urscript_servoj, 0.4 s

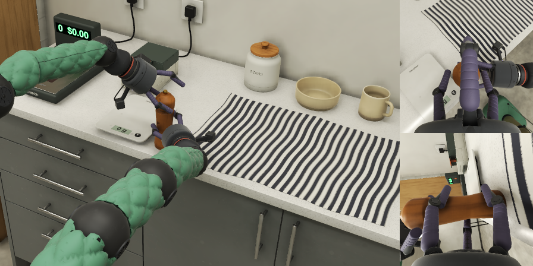R joints 1 70 19 37 99 37 104, 873 27 972, 71 68 -18, 24 -47 -85, 65. L joints -5 66 3 34 18 43 -24, 871 17 1068, 54 -52 -66, -36 -86 37, 80. Torso joints 245. Camera -376 -650 1914, 75 35 -56, 45 -89 5
servoj([0.0109, 1.2174, 0.3301, 0.6538, 1.7288, 0.6418, 1.8212]) # right
rq_move(92) # right
servoj([-0.0903, 1.1601, 0.0589, 0.5854, 0.3130, 0.7437, -0.4275]) # left
rq_move(55) # left
set_torso([0.245])

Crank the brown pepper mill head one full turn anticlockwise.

rq_move(153) # right
servoj([-0.0715, 1.2030, 0.0342, 0.5353, 0.3908, 0.8127, -0.5334]) # left
rq_move(113) # left
